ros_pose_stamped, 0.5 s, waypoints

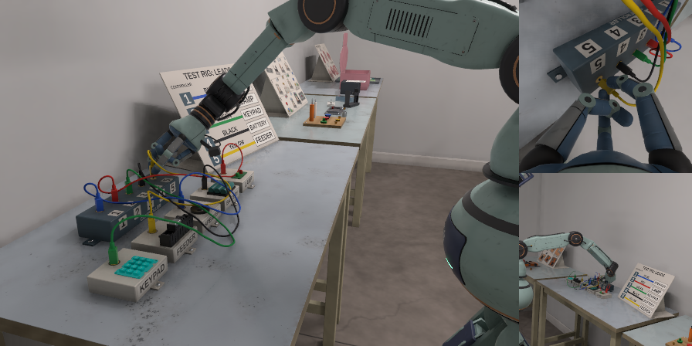R 703 -79 68, 46 62 -64, 41 48 77, 18, tips 0 28 101, 13 3 146, -9 2 145. Base. Camera 191 722 378, 29 -90 -33, -95 -31 0
pose: {position: {x: 0.7032, y: -0.0794, z: 0.0684}, orientation: {x: 0.304, y: 0.852, z: 0.407, w: 0.127}}
gripper: {position: 0.0180}
thumb: {thumb_x: 0.0000, thumb_y: 0.0281, thumb_z: 0.1014}
index: {index_x: 0.0134, index_y: 0.0029, index_z: 0.1463}
middle: {middle_x: -0.0089, middle_y: 0.0025, middle_z: 0.1450}
base: {forward: 0.0000, left: 0.0000, turn_left: 0.000}

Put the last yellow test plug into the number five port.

pose: {position: {x: 0.7029, y: -0.0788, z: 0.0652}, orientation: {x: 0.305, y: 0.852, z: 0.406, w: 0.126}}
gripper: {position: 0.0304}
index: {index_x: 0.0214, index_y: 0.0079, index_z: 0.1458}
middle: {middle_x: -0.0169, middle_y: 0.0075, middle_z: 0.1450}
base: {forward: -0.0001, left: -0.0001, turn_left: 0.000}
